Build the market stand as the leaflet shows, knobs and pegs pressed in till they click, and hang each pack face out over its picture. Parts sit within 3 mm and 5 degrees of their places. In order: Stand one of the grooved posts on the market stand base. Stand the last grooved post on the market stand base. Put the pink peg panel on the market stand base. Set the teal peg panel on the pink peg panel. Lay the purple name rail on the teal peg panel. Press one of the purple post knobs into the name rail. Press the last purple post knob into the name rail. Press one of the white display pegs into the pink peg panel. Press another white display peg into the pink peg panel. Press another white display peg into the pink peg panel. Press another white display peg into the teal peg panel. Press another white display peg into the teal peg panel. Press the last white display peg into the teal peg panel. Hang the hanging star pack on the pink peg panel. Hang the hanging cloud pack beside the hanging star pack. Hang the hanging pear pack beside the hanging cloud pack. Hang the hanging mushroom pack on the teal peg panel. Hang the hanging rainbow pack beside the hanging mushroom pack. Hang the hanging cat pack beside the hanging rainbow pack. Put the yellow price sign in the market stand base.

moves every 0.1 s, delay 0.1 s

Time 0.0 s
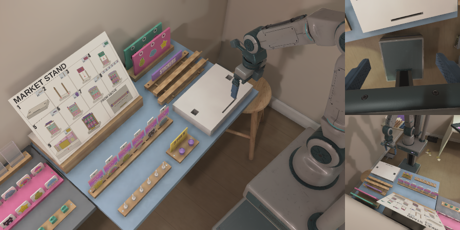C556 R565750448499600501574500567110e605634393

hold
R500497500
R500490500e500491500
R500481500e500482500
R500476500e500476500
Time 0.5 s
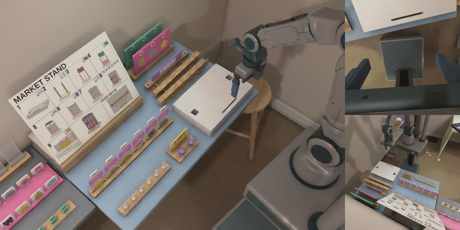C556 R565746448499600501574500567110e606631392

R500477500e500477500
R500481500e498479502
R500489500e498486502
hold
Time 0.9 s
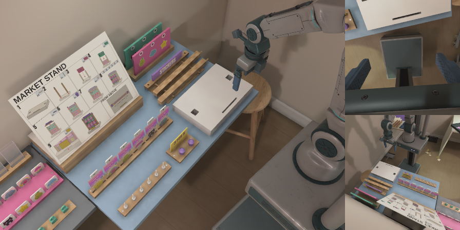C556 R565738448499600501574500567110e605623393

hold
hold
hold
hold
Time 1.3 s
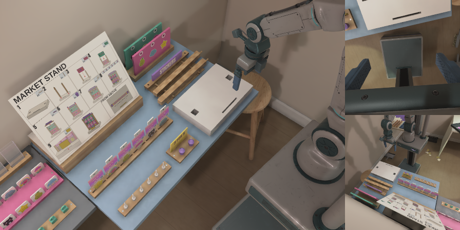C556 R565738448499600501574500567110e605623393

B498500502
B489500511
R501500500 B475499527
B459498545
R501499497 B447497558
